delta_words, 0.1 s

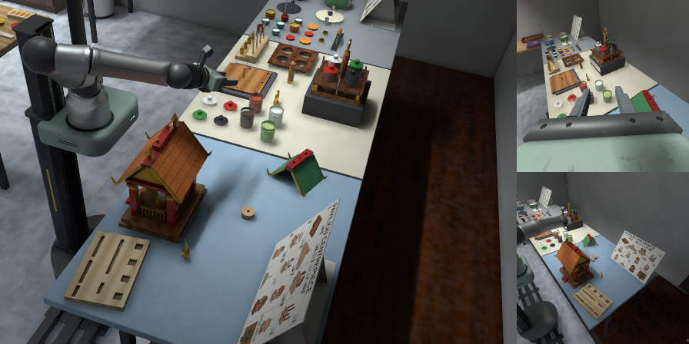R -7 925 1486, 65 39 66, 71 0 -70, 46. Base. Camera 2149, 6 66 75, 100 -10 0

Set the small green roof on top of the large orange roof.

R right 43 down 31 near 8 tipnear 6 ccw 1 tipleft 6 B500500500
